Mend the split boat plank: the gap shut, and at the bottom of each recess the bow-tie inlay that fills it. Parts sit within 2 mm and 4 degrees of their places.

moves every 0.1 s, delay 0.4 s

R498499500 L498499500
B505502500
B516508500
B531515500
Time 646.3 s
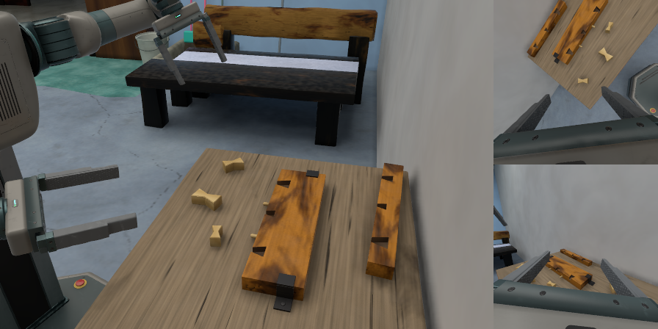C531 R449600390590507543543510410128e334660368 L469596531541590486418530452128e424567616

B543521500
L505502499 B548524500
B546523500
B537518499
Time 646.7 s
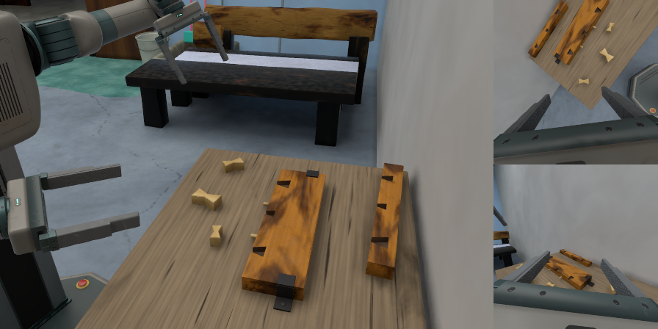C531 R451600390590507543543510410128e336660368 L472595531542590486418531452128e426567616

B523511500
hold
hold
hold
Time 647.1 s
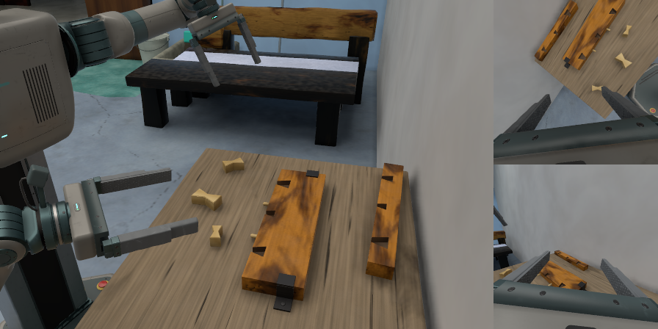C531 R477601388590508543543510410128e361660366 L498596528540590486417530452128e451567614

R501500499
hold
hold
hold
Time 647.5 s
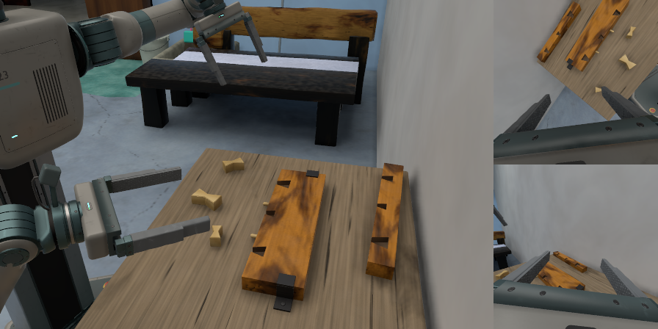C531 R477600388590507543543510410128e362660365 L497595528541590486418530452128e453567613

hold
hold
hold
hold
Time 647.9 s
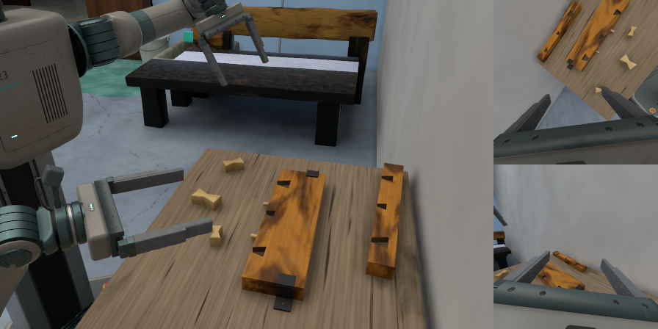C531 R478600387590507543543510410128e363660366 L499596528541590486417530452128e453567613

hold
hold
R499505506498502503497
R499513514496503507491
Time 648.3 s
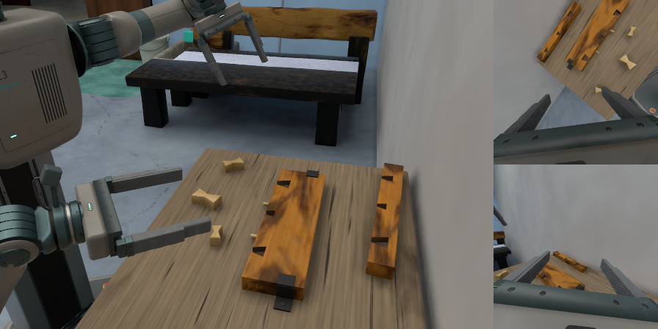C531 R478600387590507543543510410128e363660366 L498595528541590486417530452128e453567613

R500524525494505513500
R501533533492507517493
R501538539491509520500
R501540541491510522494
R499541542491511523500
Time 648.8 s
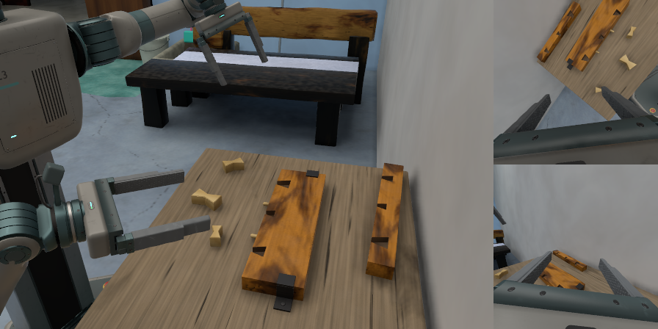C531 R478602389590510542541510409119e363660366 L498595528541590486417530452128e453567613

R499541542492511524494
R498541542492510524500
R498540542493510524493e545486517
R497541542493510525500e545479507
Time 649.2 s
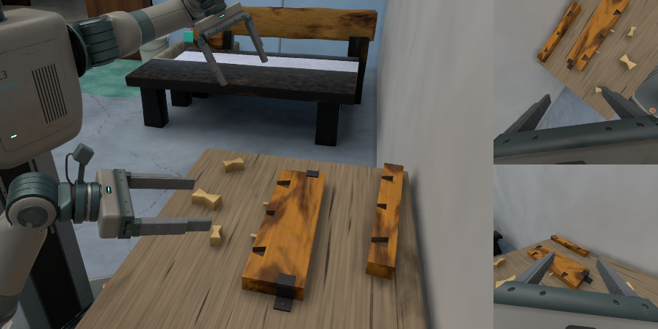C531 R479614402589534531530509405106e372661372 L498595528541590486417530452128e453567613

R496541542493510525494e547473500
R496540542494510525500e549470502
R495540542495510525494e549469506
R495538542496510524500e548469510
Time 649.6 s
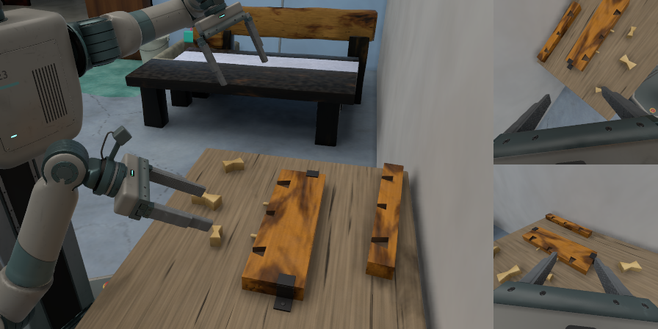C531 R479627415580557518517507402093e385658379 L498596528541590486417530452128e453567613

R495536540496509523500e545468511
R495530533497508519500e539470508
R496523525498506515497e531473504
R497515517499504511500e522480501
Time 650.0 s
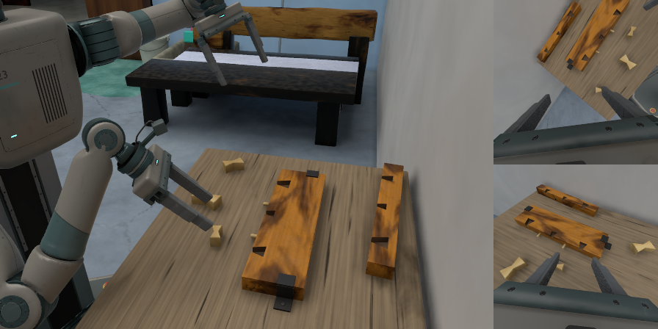C531 R479639426566575507506504400081e396651380 L498596528541590486417530452128e453567613

R497509511500502507500e514486501
Re508492501
R498502503
hold
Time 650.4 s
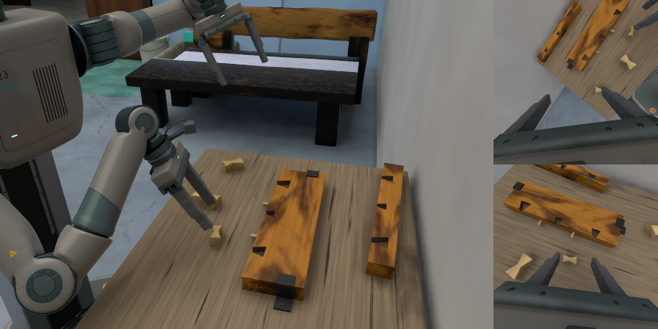C531 R478650438547588498496500400078e410641382 L498596528541590486417530452128e453567613

hold
R499499500500500500500
hold
hold
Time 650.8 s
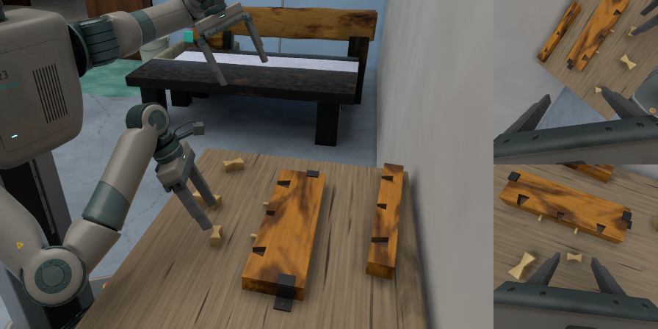C531 R477652440543590498494500400078e412639382 L498596528541590486417530452128e453567613

hold
hold
R498498500
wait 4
R500506499500500500495e501494491
R502515500500500500487e500491485
R504525499e499489479
R505530500500500500497e498490480
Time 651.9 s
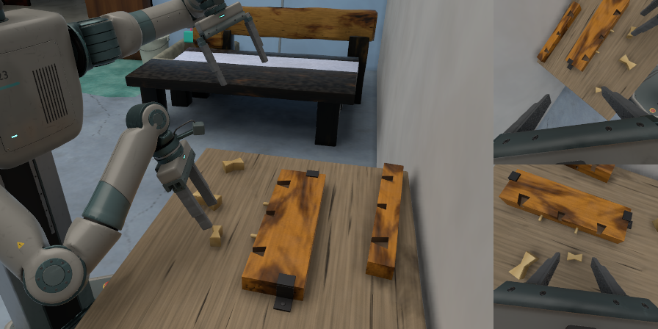C531 R477652441543590498494500400078e412639382 L498596528541590486417530452128e453567613

R505529500e498492483
R504524500e499493487
R502517500e500493489
R501511500e502492491
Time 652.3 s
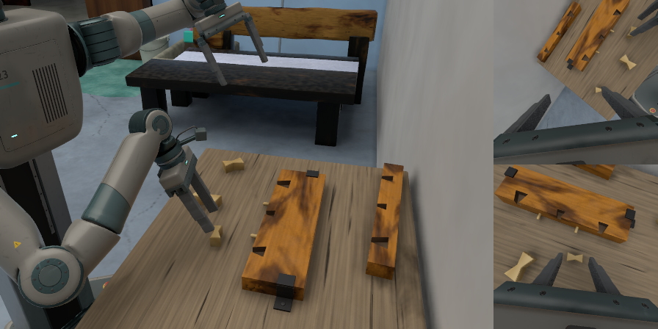C531 R478656441543590497494500400062e412637379 L498595528541590486417530452128e453567613

hold
R500502500501500500497
R499500500501500500497
R499499500500500500472
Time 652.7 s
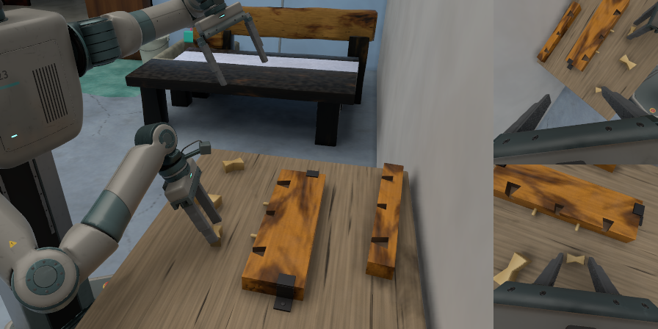C531 R480665441542590497494499400062e412634374 L498596528541590486417530452128e453567613

hold
R499499500
hold
R499498499
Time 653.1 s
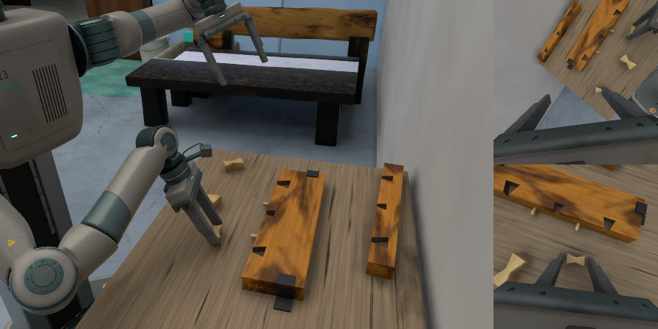C531 R480665441542591498494500400046e412633373 L498596528541590486417530452128e453567613

R499491499e506489494
R498481498e513476489
R496467495e519459480
R493458491e521447475
R493458489e519444474
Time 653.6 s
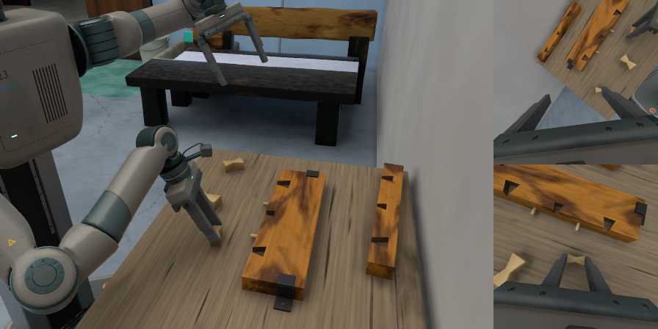C531 R480665441542591497494500400045e412633373 L498595528541590486417530452128e453567613

R493465490e515450477
R495478493e509466485
Re505481492
hold
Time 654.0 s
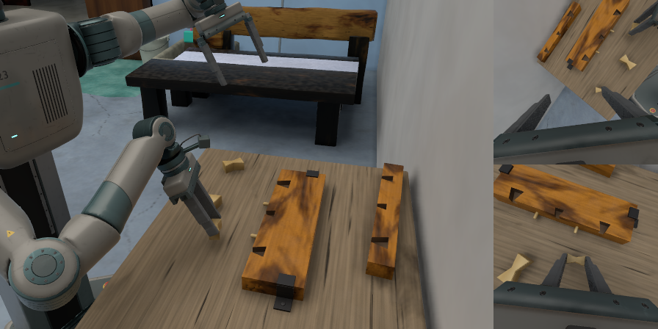C531 R479656439543590497494500400045e418619366 L498595528541590486417530452128e453567613

R498498499
hold
hold
hold
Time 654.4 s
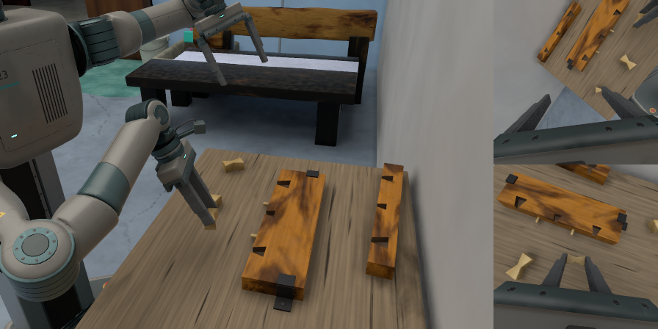C531 R478649437542590497494500400045e421610362 L498595528541590486417530452128e453567613

R493499491e496492488 L504502496499496500500
R486499480e490484475 L510506491499492501496
R476499463e477483458 L519512484498485502500
R469499450501500500500 L526516478497480503496
R462500440 L531519474496476504500
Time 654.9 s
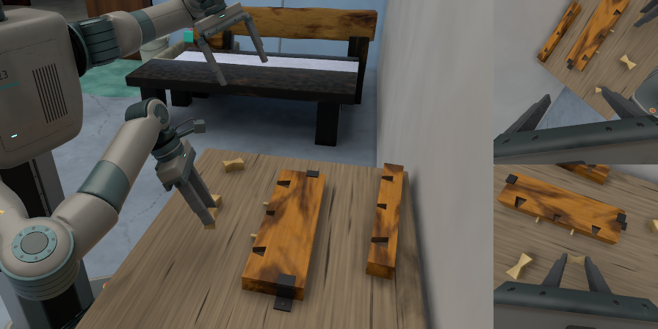C531 R478649437542591497494500400045e420610362 L499596528541590486418530452128e453567613

R460499436 L533520473495475504497
R460499437 L534521472495474503500
R462499441 L534521473495474502500
R468499451e448492461 L535521472495474501500
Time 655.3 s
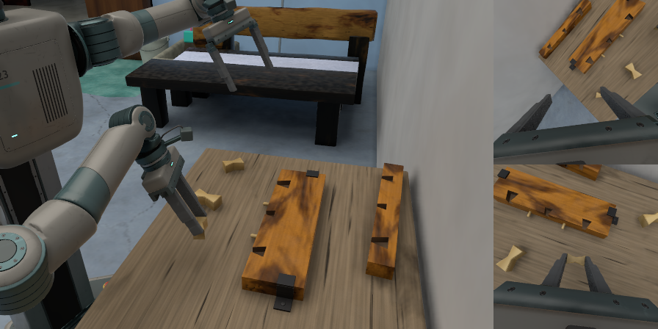C531 R471649426543590497494500400045e415606352 L505599524540591490425527439122e460566609

R474499462e458492470 L535521472494474501495
R482499474 L535521472494473501500
R488499483 L535521472494473501500
L535521472494473500500
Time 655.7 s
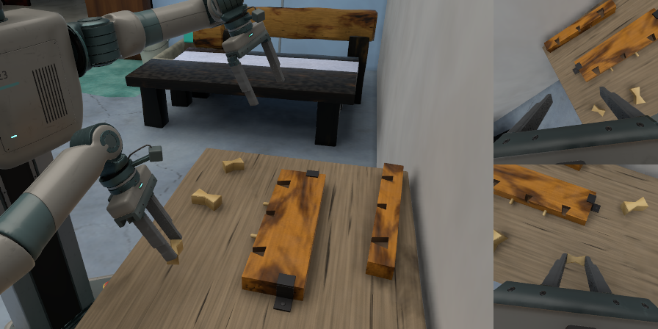C531 R459649405543590498494500400045e393604332 L517607514538592497447520418119e475566597

L535521472494474499495e527504463
L535521472494474499500e527507463
L535520472494474498500e525507462
L535520471494474498500e524509461
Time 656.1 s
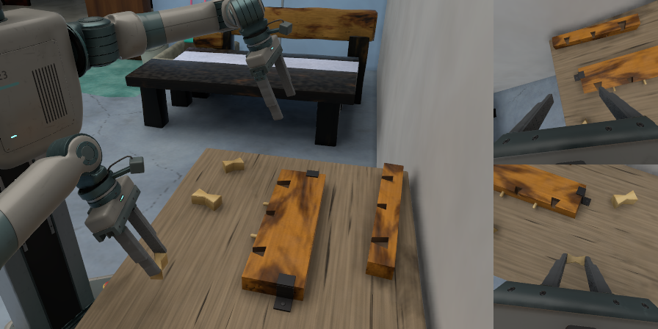C531 R454649398542591498494500400045e385603327 L528614505536593502472513405114e486567585

L535520471494474497495
L535521471494474497500
L535520472494474497500
L535520472494474496500
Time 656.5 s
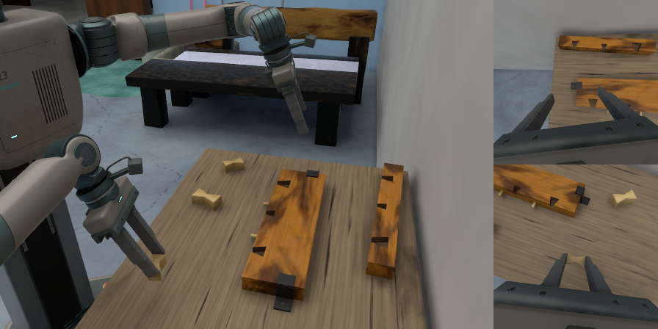C531 R454649398542591498494500400045e385603327 L538620498536593506497508400109e492569577

L535520472494474496495
L535520472495474495500
L535520472495474495500
L535520472496474495500
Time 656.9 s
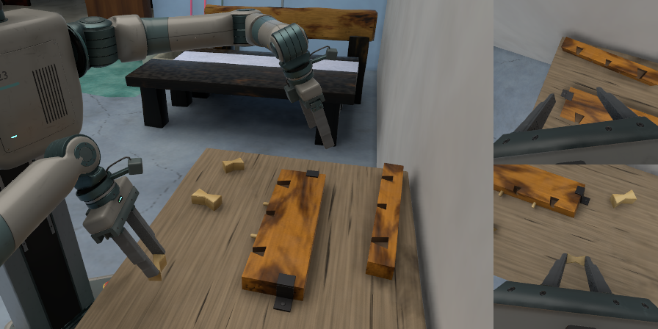C531 R454649398542591498494500400045e385602327 L551628488535593511528501404104e500573561

L536520472496474494495
L535520472496474494500
L535520472496474493500
L535519472497474493500
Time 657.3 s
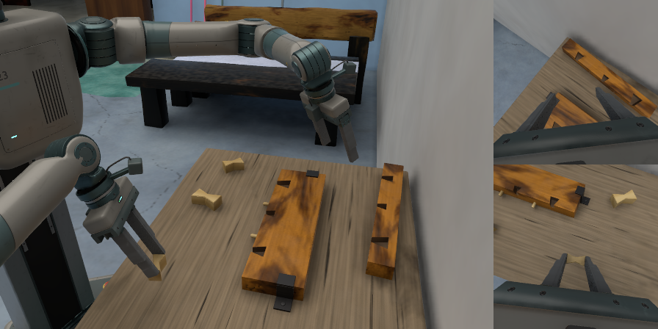C531 R454649398542591498494500400045e385602327 L562634480535592516554494416099e504577547

L535520473497474493495
L534519474498475493500
L532518475498476494500
L527515479499480494500
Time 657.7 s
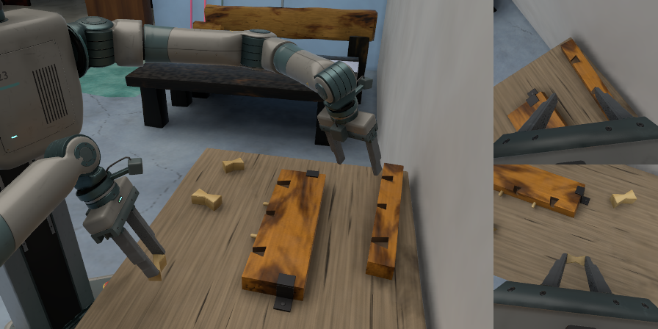C531 R454649398542591498494500400045e385602327 L573641471534591523575488435094e507581530

L521511484499484495500
L514506489500489496500
L508503493500493497500
hold
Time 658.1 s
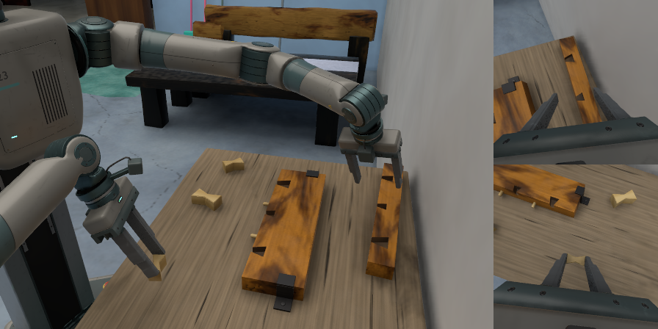C531 R454649398542591498494500400045e385602327 L583647464533590529587483454089e507583514

hold
L500499500
hold
hold
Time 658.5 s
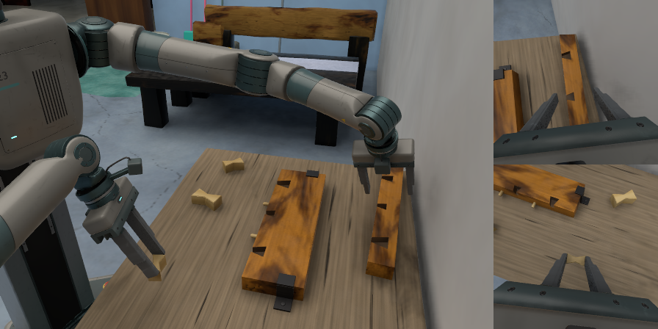C531 R454649398542591498494500400045e385602327 L587650460532589533592480466089e505584498

hold
hold
hold
hold
L497497501
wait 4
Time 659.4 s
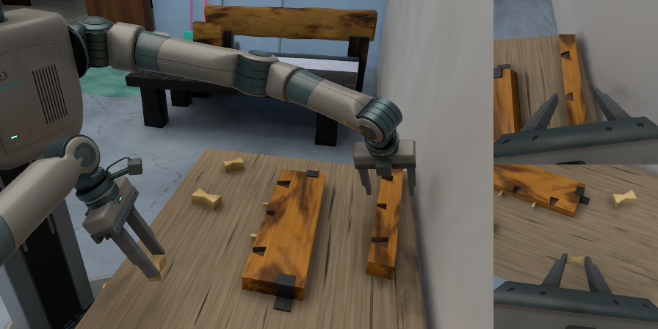C531 R454649398542591498494500400045e385602327 L588650460532589533592479466089e505584497

L500507502500500500496
L501516503500500500491
L502526504
L502530505499500500497
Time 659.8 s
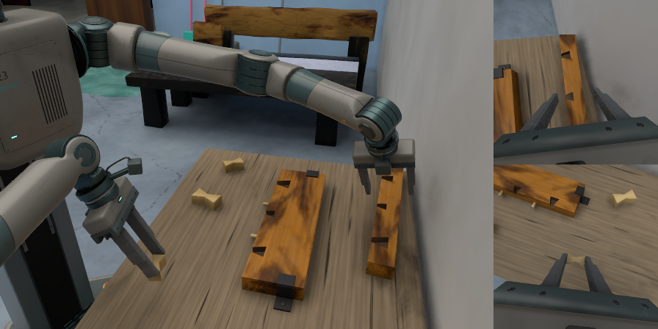C531 R454649398542591498494500400045e385602327 L588650460532589533592479466089e505584498

L502533505
L500533506
L494526506501500502500
L487519508502500505500
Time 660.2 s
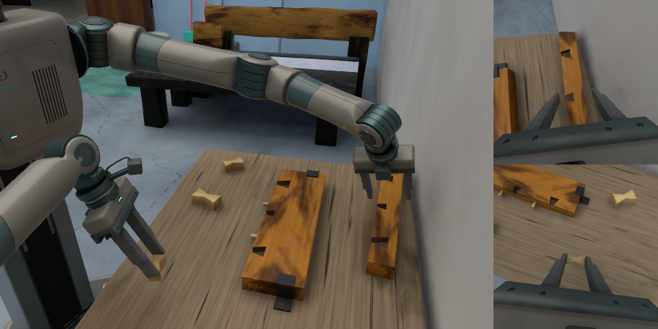C531 R454649398542591498494500400045e385602327 L589656461532589533592480466077e504587496

L481510508503500507500
L478505509503500508500
L474504510503500509500
L473505511503500510500
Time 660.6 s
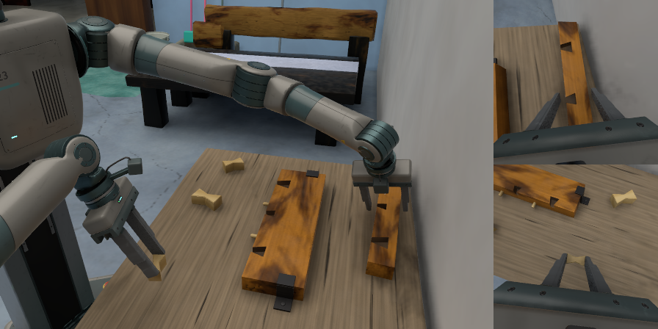C531 R454649398542591498494500400045e385602327 L588665462531589533592481466077e503591495

L474504511503500509500
L476502509503500509500
L479501508503500507497
L483501507502500506500
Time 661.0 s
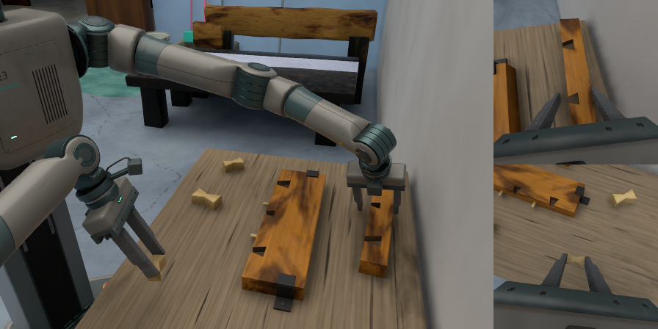C531 R454649398542591498494500400045e385602327 L583666464525590536593488465078e503592497

hold
hold
hold
L497499501501500501465
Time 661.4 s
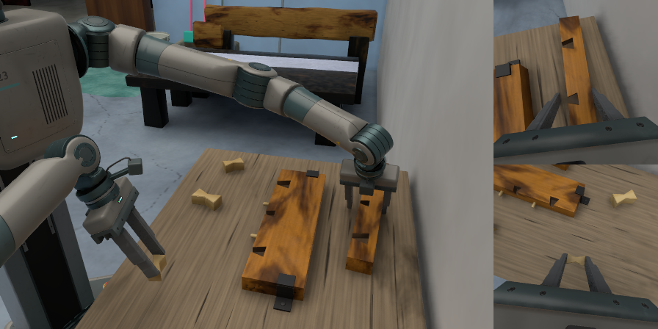C531 R454649398542591498494500400045e385603327 L577667467517591538594497465076e504593500

hold
hold
L498498500500500500500
L498497500
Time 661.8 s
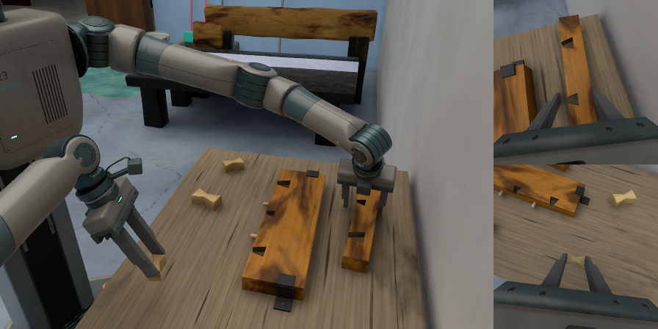C531 R454649398542591498494500400045e385602327 L575668468515591539594499465061e504593501

L498490500
L496480500
L492465500
R498499500 L488453500
L486451500
L487459500
